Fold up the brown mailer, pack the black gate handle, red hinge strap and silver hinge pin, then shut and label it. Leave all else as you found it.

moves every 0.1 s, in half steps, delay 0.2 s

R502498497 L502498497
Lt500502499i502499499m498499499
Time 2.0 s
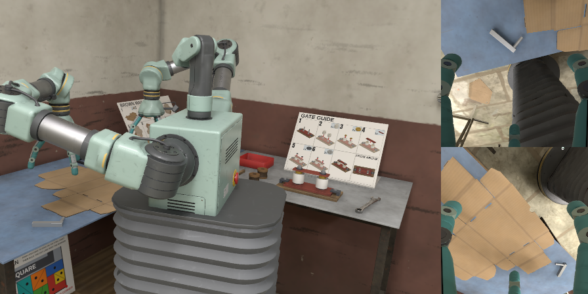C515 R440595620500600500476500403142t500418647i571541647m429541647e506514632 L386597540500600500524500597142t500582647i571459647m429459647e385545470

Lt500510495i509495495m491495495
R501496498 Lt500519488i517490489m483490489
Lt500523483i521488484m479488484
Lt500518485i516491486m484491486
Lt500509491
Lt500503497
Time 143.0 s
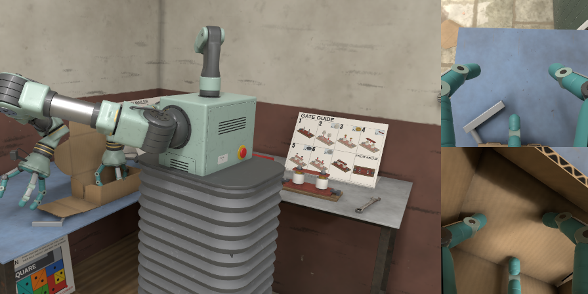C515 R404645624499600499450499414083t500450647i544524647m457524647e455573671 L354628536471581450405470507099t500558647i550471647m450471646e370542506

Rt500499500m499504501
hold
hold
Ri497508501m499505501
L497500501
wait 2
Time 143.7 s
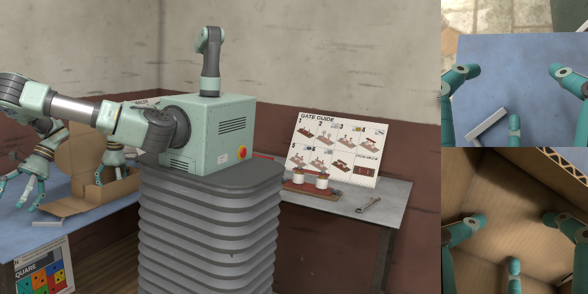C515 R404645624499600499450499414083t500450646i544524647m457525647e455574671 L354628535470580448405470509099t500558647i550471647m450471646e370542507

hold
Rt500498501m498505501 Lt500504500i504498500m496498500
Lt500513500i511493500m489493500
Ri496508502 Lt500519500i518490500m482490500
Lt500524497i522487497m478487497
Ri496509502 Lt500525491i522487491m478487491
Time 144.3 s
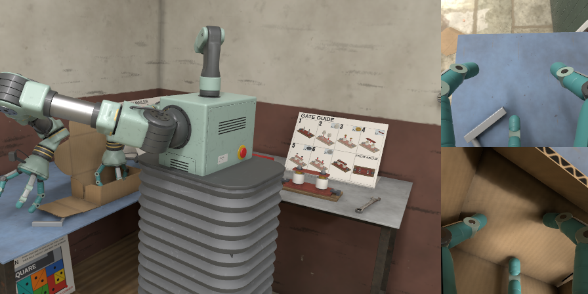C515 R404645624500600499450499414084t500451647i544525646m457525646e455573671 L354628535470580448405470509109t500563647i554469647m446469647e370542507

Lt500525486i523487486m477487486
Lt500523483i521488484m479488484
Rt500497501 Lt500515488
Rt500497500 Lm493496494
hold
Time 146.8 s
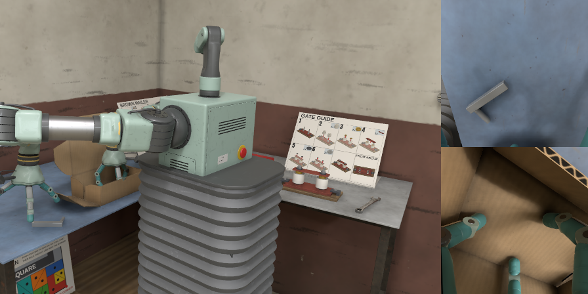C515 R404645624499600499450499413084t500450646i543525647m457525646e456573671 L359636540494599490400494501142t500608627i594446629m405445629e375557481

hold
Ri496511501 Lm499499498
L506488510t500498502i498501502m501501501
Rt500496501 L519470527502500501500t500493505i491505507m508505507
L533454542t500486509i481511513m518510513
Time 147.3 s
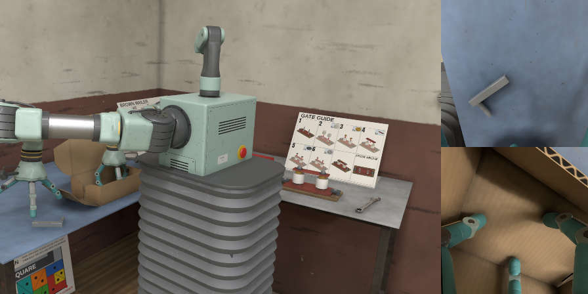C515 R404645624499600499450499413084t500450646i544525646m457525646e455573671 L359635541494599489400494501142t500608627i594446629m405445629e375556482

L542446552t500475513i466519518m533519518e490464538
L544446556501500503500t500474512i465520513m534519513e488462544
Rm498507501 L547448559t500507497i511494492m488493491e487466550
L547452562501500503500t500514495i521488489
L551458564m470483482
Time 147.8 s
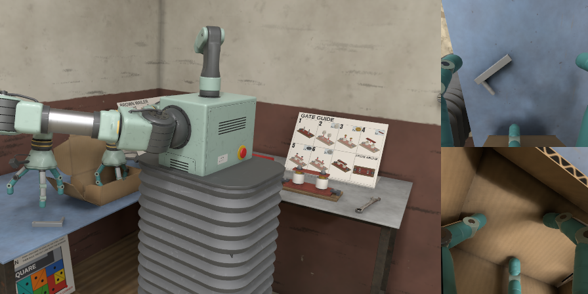C515 R404645624500600499450499413084t500450647i544525646m457525646e455573671 L366626549493599490400493501137t500584641i563463647m436463647e373551487

L550464566501502503500t500501501i505497497m486492490
L550468566502502504500
Rm498506502 L553470568t500496503i497502503m502501502
L558472571501500503500m504502503
L558482571496500502500t500495504i497502503m510506508
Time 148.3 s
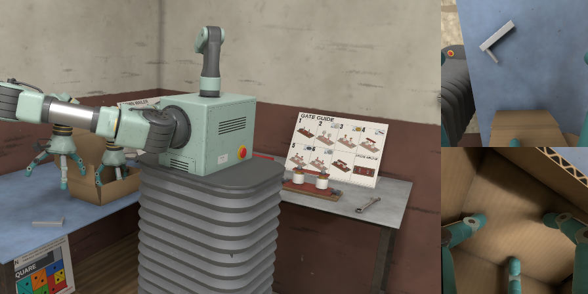C515 R404645624500600499450499413084t500450647i544525646m457525646e455573671 L376617563490599491400490501142t500596638i583452638m411449633e371545500

Rt500496500 L550498566493500505500t500498502i499501501m504502503
L539516557490500506500t500489505i488507506m507503503
L531526550490500506500t500475508i469518510m522512507
L525532545493500505500t500473507i465520509m526514507
Rm498506501 L521536535494500503500t500504499i505497499m499498502
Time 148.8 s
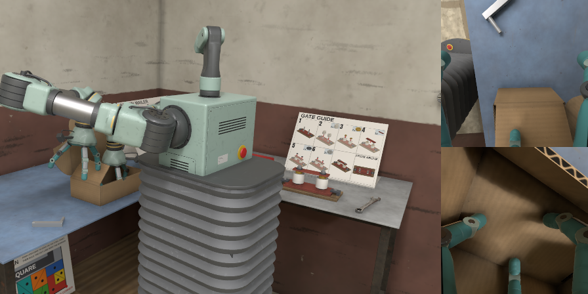C515 R404645624499600499450499413084t500450647i544525646m457525647e455573671 L387615576487598488401487501142t500589643i578455642m423457642e369542520

L516542528494498503500t500513497i516491497m491494500
Rt500495500 L511546520t500512498
L506540513m494497498
L501524505500500500500
Ri495510501 Lm498498499
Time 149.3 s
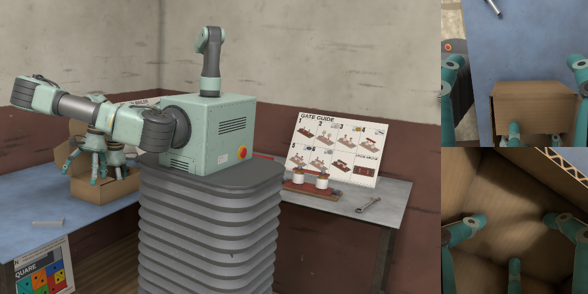C515 R404645624499600499450499413084t500450646i544525646m457525647e455573671 L392622584485597483401484501142t500582646i569460647m432461648e370547534

hold
Rt500496501
hold
L500506500t500497501i496502502m503502502
L498518499501500498500t500488503i484509505m515509505
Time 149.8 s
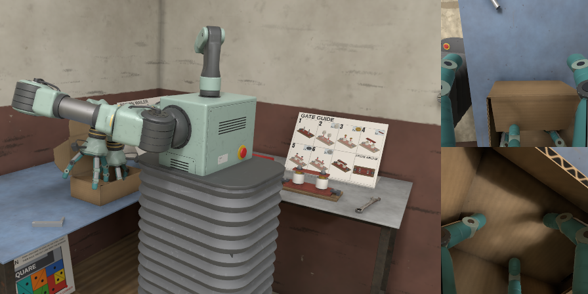C515 R404645624499600499450499413085t500450646i543525646m457525646e455573671 L392625585485597483401485501142t500582647i571460647m429459646e370549535

L498528499t500480505i474515506m526515507
L496536495503500499500t500472504i463521503m537522505e496520495
Ri495510502 L495538493503500499500t500483501i478513500m526515502
L491538488505500499500t500485499i480511497m527515498
L490536485507500495500t500518495i522487494m488493493
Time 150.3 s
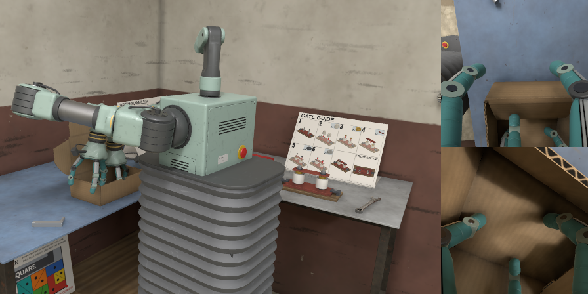C515 R404645624500600499450499413085t500450647i543526646m457526646e455573671 L392630585485598485401485501090t500556652i540477653m451472653e369551535

Rm498505501 L489530482508500493500t500519495i528484495m478487492
Ri496509501 L489524482508500493500t500514496i524486496m478487492
L489522482510502494500m486492493
L493516489t500497499i500500499m497498496
Rm498505501 L496510495504500498500t500497500m501501499
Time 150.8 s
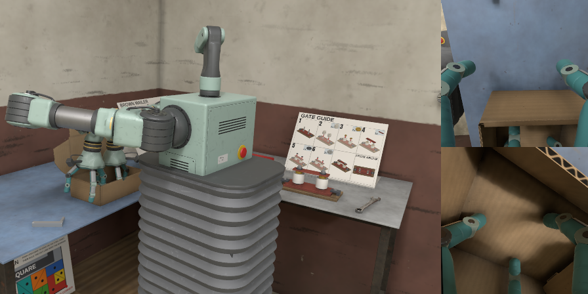C515 R404645624500600499450499413085t500450647i543525647m456525646e455573671 L390637582489599491401489500121t500568647i557467647m437464645e368557529

R504536498503502499500t500496500 L499506502501500498500t500496500i499500500m508505504
L501502505t500491500i493504501m517510505
L500502507m516509505
L500502507t500494500
Ri496509501 L500500504501500498500
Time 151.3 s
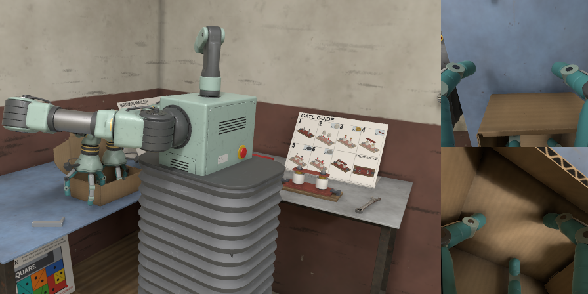C515 R404645624500600499450499413085t500450646i543525646m456525646e455573671 L390638582491599494400491501109t500560647i554469647m442467645e367559525

L500500504t500498500i498501500m507504501
Rm498504502 L500500504t500498500i498502500m507505500
L501500505t500497500i497502500m507505500
L501500505t500496500i496502500m508505500
Rt500497501 L500500504499500497500t500496500i496502500m508505500
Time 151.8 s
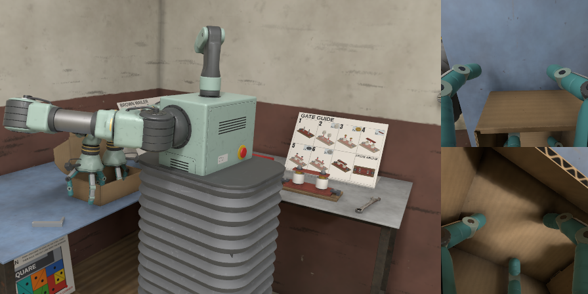C515 R404645624499600499450499413085t500449646i543525646m456525646e455573671 L391639584492599494400492501097t500555647i549472648m449470647e367560526

Ri496509502 L500500504t500496500i496502500m507505500
L500500504t500496500i496502500m507505500
Rm499505501 Lt500494499i495503499m509506499
Rt500498500 L500502504t500494499i495503499m510506499
L501500503501500498500t500494500i495503499m510507499
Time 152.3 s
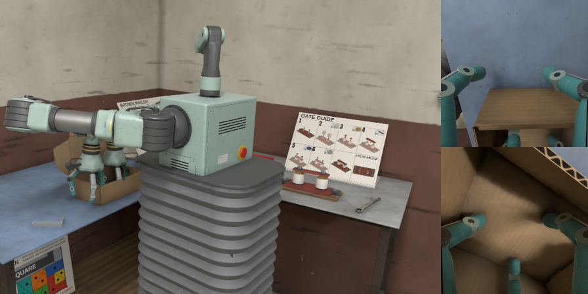C515 R404645624499600499450499413085t500450647i543525647m457525647e455573671 L391639585493600494400493501085t500549647i543475647m454473647e367560527

L500500504t500494500i495503499m510507499
L501500503t500494500i495503499m510507499
Ri496508501 L499500502t500494499i495503499m510506499
L501500503t500495500i495503500m510506499
L499500502501498498500t500495500i495503500m509506499
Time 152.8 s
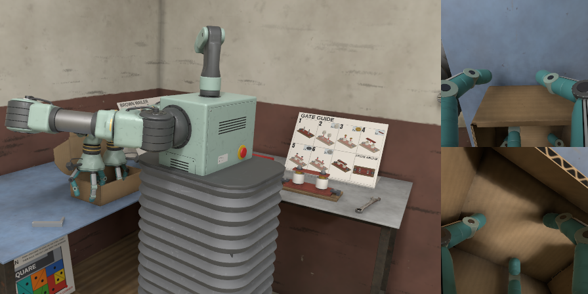C515 R404645624499600499450499413085t500450646i543525647m457525647e455573671 L392639586493600494400494501067t500539646i536479646m462477646e367560528

L501500503t500496500i496503500m509506499
L499500502t500495499i496503499m509506498
Rt500498501 L498498503501500498500t500496499i496502499m509506498
Rt500499501 L498498503t500496499i496502499m509506498
Lt500497500
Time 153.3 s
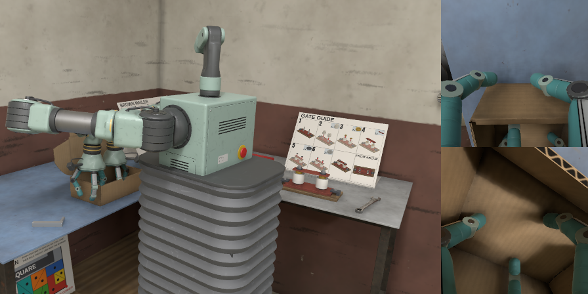C515 R404645624499600499450499413085t500450646i543525646m457525647e455573671 L392639587494600495400494500052t500531645i529484645m468481646e367561529

Rm499504501 L499500502i497501500m507505498
L499498502499500497500t500498500i498501500m507505498
L499498502t500498500i498501500m507505498
Rt500499500 L499498502t500498500i498501500m507505499
L501498503t500498500i498501500m507505499
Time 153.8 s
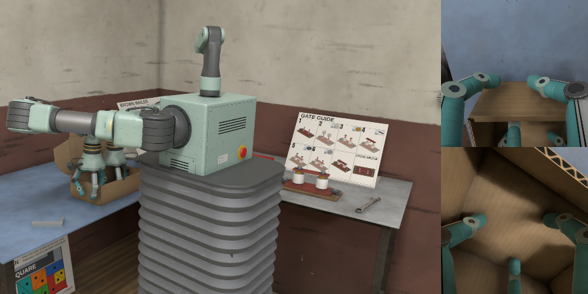C515 R404645624499600499450499413085t500450647i543525646m457525647e455573671 L392639588495600495400495501043t500527645i525485645m472483646e367561529

Lt500498500i498501500
L499498502501500498500t500498500i498501500m507505498
L498496503t500497500i498501500
Ri496507502 Li498502500m507504498
L498496503t500498500i498501500m506504498
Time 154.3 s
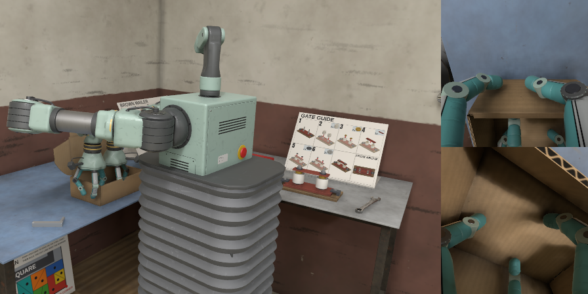C515 R404645624499600499450499413085t500450646i543525646m457525647e455573671 L393639589496600495400496501036t500524645i522487645m475485646e367561530

L499496502t500498500i498501500m506504498
L499496502501500498500t500498500i498501500m506504498
L498496499t500497500i497502500m507505498
L497496498t500496499i496502499m508505498
Lt500495498i495503498m509506497
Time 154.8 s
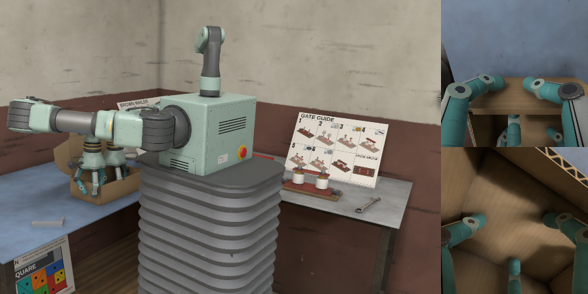C515 R404645624499600499450499413085t500450646i543525647m457525647e455573671 L393638589497600495400497501030t500521645i520489645m478487646e368561530

Rt500500501 Lt500494498i494503498m511507496
Rm499503501 Lt500493498i494503498m512508495
Lt500493498i494502498m514509494
Lt500492497i493502497m515511493
Lt500491496i492503497m517512492
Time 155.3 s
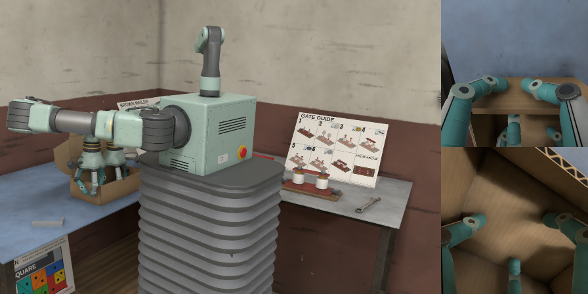C515 R404645624500600499450499413084t500450647i543525647m457525647e455573671 L392638589497600496400497501024t500518645i516492644m479487646e367561529

Lt500490496i491503497m518513491
Lt500490495i490503496m519513490
Ri496507501 Lt500489495m520514489
L499498497504500498500t500488494i489502495m521515488
L498496496511500493500m522516487
L497492494519500488500t500487494i488503494m523517486
L497490494524500486500t500487493i487503493m524517485
Rt500500499 L496488495521500487500t500487493i487503493m525517484
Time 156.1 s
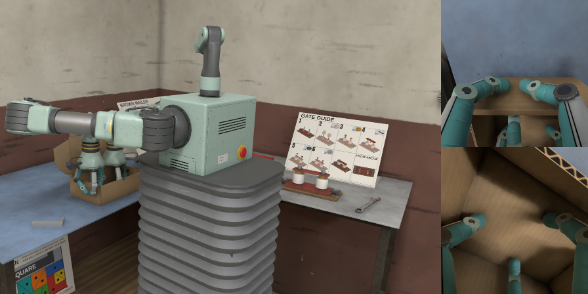C515 R404645624500600499450499413085t500450647i543525646m457525646e455573671 L392638589500600499400500500020t500516644i514493643m480488646e367562527

Li487502494m527517483
Lt499488494m528518482
Rt500501500i496507502 Lt499487493i486502493m529519480
Rt500501501 Lt499486492i484502492m529518479
Lt499485492i483503491m527517480
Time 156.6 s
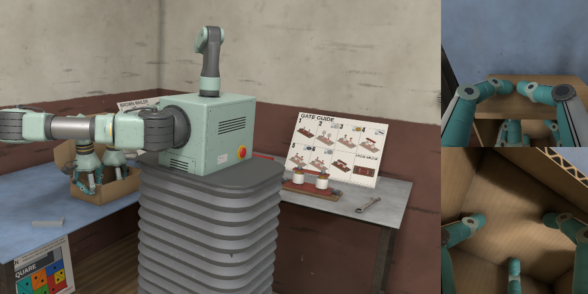C515 R404645624499600499450499413085t500449646i544525646m456525646e456574671 L392638588507599510400507501012t500512643i510495642m483491646e367565518

Lt499486492i483503491m525515481
Lt499485492m526516480
Lt499485491i482503490m527517478
Lt499484490i481503489m528517477
Rt500502501 L501496503496502502500t499484489i481504488m529518475
L502502504488502509500t499483489i480504487m530518474
L503508506479502513500t499483489m531519473
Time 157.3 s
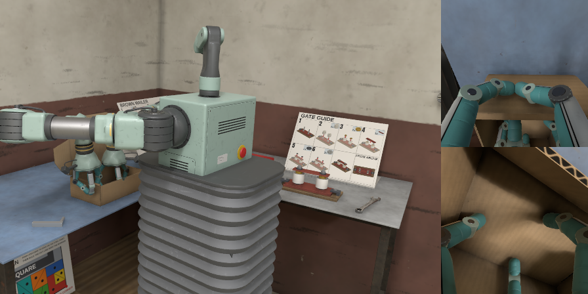C515 R404645624500600499450499413085t500449646i544525646m457525646e455573671 L392637588507599510400507501005t500509643i508497642m487493644e367565517

Rm499504502 L505516507476500514500t500482488i478511482m530517476
L503518506480500511500
Rt500502500 Lt500481487i478511481m531518475
Lt500484489i481508485m528516479
L503514502t500498497i495500496m513508492
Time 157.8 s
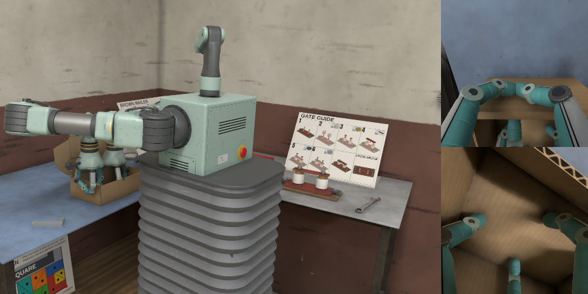C515 R404645624500600500450499413084t500450647i543525646m457525647e455573671 L392638589499600498400499500003t500508642i506499640m488493643e367562527

Lt500515503i512490504m495497501
Lt500520504i518486506m488493503
L501512503t500521505i520484507m486491504
Rt500502500 Lt500513503i516488505
Rt500502500i496507502 Lt500503501i505497502m496497501
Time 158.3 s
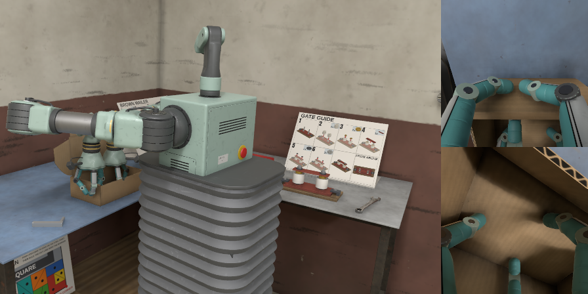C515 R404645624499600499450499413084t500450647i543525646m457525647e455573671 L392639589498600496400498501021t500520644i515493643m484491644e367562529

Rm499503501 Lt500499500i499501500
Lt500497500m501500500
hold
Lt500499500
hold
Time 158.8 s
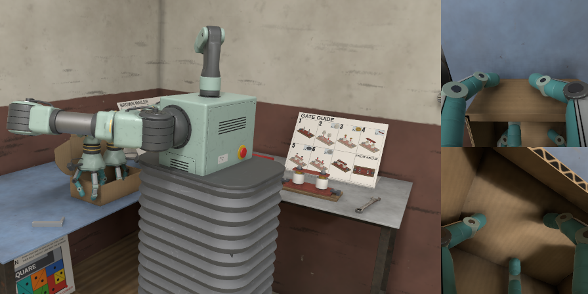C515 R404645624499600499450499413084t500450647i544525647m457525647e455573671 L392640589498600495400498501043t500530647i526485647m474485647e367562530

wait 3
L498500499
Rm499502501
Ri496506502
hold
L498498499
hold
L498494499t500504500i503499500m497498500
L498470503506500497500
L493444508513500494500
L488420514513500494500i501499500
L483418518m499500500
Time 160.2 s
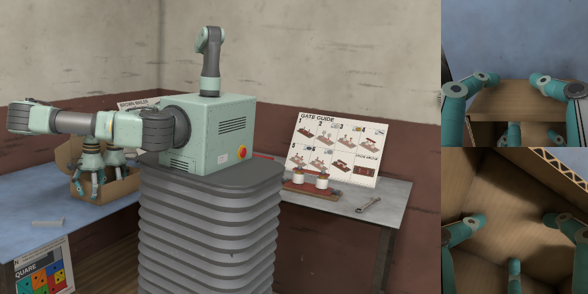C515 R404645624500600499450499413084t500450646i543525647m457525646e455573671 L392639589498600496400498501047t500532647i527484647m473484647e367562529

Ri496506501 L483434529
L481460540
L486490536
L489512523
L494526510
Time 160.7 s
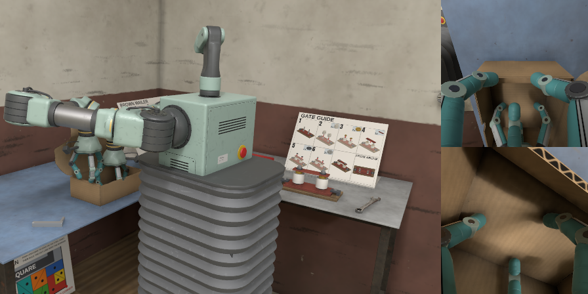C515 R404645624499600499450499413084t500450646i543525646m456525646e455573671 L389624594501600502400501501049t500533647i528484647m471483647e368554527

L496528502
L497524501
Rt500503501i496506502 L498528499
L498528499e499514502
L498528499t500502501i500501501e499514502
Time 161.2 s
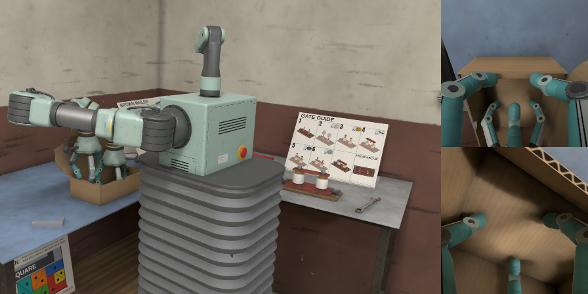C515 R404645624499600499450499413085t500450646i543525646m456525646e455573671 L388626597501600501400501501049t500532646i529483646m471483647e368556530

Le498514499
Li500502502
hold
hold
hold
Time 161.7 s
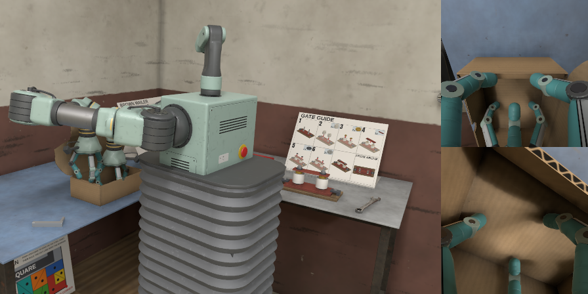C515 R404645624500600499450499413084t500450647i543525646m456525647e455573670 L388626597500600501400500501050t500532646i529483645m471483647e368555531

Ri497505502 L497504498t500503502
R503532499m500502501 L496478495i500502503
R504508500t500503500 L489452487
R505480499 L486430473t500501500i500501501
R505444499 L479430449t500499499i499500499
R506410494t500499499i498502500m500500501 L476442433t500498499
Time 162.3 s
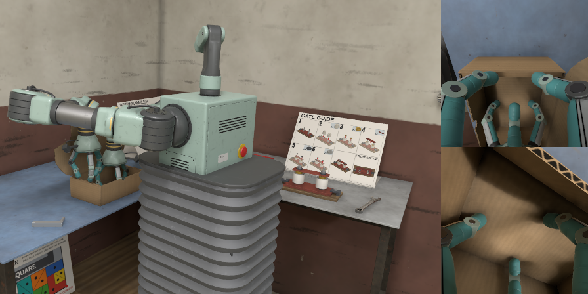C515 R404645624500600499450499413084t500451647i543526647m457526646e455573671 L387624597501600501400501501051t500535648i529484648m471483647e368553530

R512396495t500498500i501496499m500498500 L482464443i500499499
R515408495i502495498m500498499 L493482468
R513440498t500498500i503496499
hold
hold
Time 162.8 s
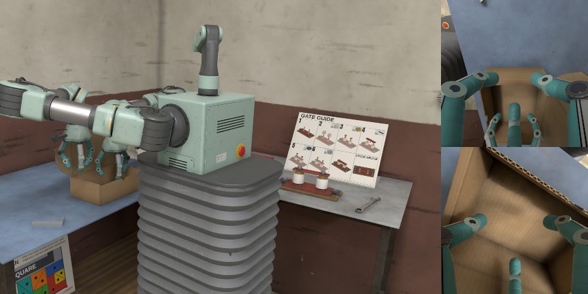C515 R405630624500600500450500414083t500451647i541526647m456526647e456562672 L383613586501600502400501501050t500533647i529484647m471483647e368547517

L502498501
hold
hold
hold
L504496500
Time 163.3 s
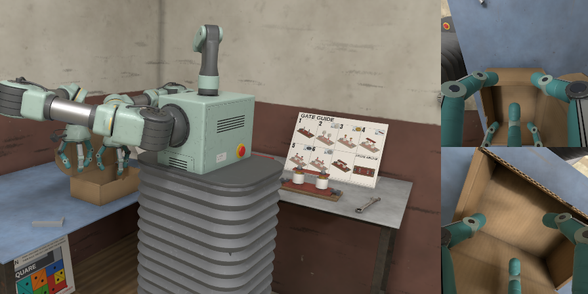C515 R406626624500600500449500414084t500450647i543525647m456525647e456560672 L382613587501600501400501501050t500533647i529484647m471483647e368547517

L506496501
hold
hold
hold
R532486532 L499496453500484500500
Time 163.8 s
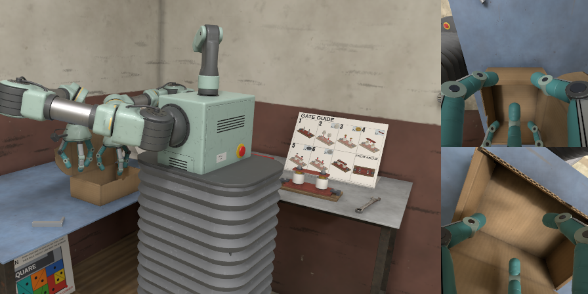C515 R406626624500600500449500414084t500450647i543525647m456525647e456560672 L383613587501600501400501501050t500533647i529484647m471483647e368547517

R564474565 L497496406498468499500
R591474594500508500500 L497494366498456499500
R602482599500516500500 L499494358497454501500
R605492602500524500500 L499494358497454501500
R604496604500528500500 L495496361497454501500
R604496604500528500500e634494557 L494496363497454501500
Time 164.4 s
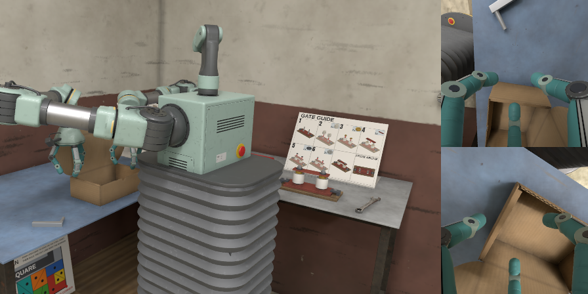C515 R418623637500600500446500416084t500450647i543525647m456525647e470558684 L382612568501600501402501480050t500533647i529484647m471483647e370548498

R604498604501528498500 L495496365497454501500e565522364
R605496602501528498500 L498496383498460499500
R605494602501528498500 L499494409500470500500
R604496604500528500500 L501496447498482499500
R604500604500528500500 L501498478497492501500
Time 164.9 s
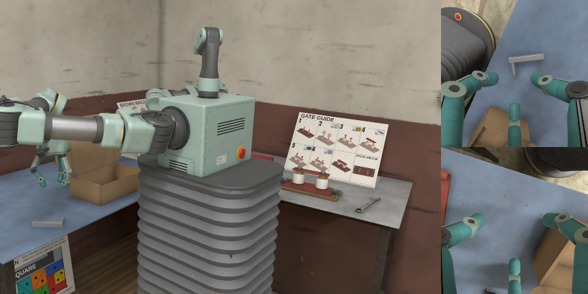C515 R440623659500600500430500428084t500450647i543525647m456525647e499557696 L380612539500600501414501449050t500533647i529484647m471483647e383553468

R604498604500528500500
R604498604501528498500
R602496603501528498500
R603494601501528498500
R603496601500526500500
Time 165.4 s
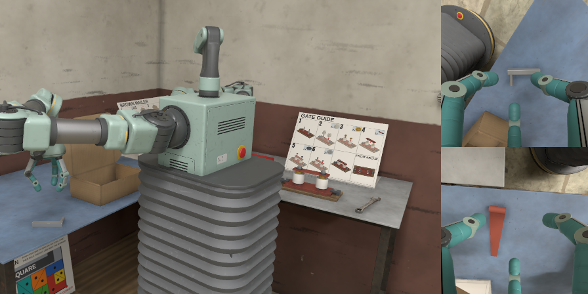C515 R462622681500600500417500444084t500450647i543525647m456525647e530558698 L380612533500600500419500442050t500533647i529484647m471483647e386555462

R603496601500526500500 L501498498
R603498601500528500500
R603498601501530498500
R605502598501532498500
R605508591503534499500
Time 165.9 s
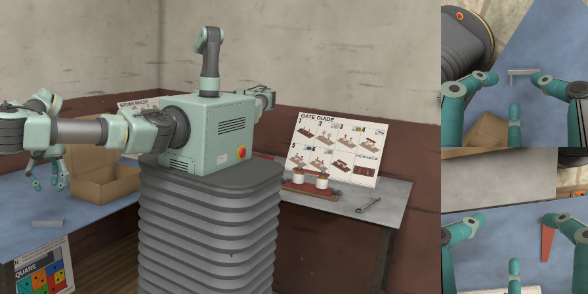C515 R484622704500600499407499462084t500450647i543525647m456525647e554561693 L380612533500600500419500442050t500533647i529484647m471483647e386555463

R594518569503536499500
R576524544503534499500
R546520520501522498500
hold
R504500500
